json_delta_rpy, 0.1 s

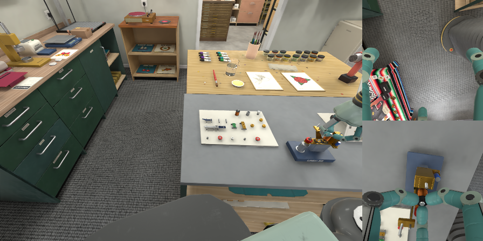R 277 -669 119, 0 1 -100, -74 67 1, 13, tips 0 -15 132, 13 6 132, -13 7 133. L 336 442 398, 0 0 -100, 0 -100 0, 142, tips 0 82 147, 71 -41 147, -71 -41 147. Base. Head -18 45. Camera 100 -26 566, 67 -22 -71, -31 -95 0

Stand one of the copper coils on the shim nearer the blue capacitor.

{"right": {"position": {"x": -0.2, "y": -0.1, "z": -2.2}, "rotation": {"roll": 0.5, "pitch": -0.2, "yaw": 0.0}, "grip": 0.00}}
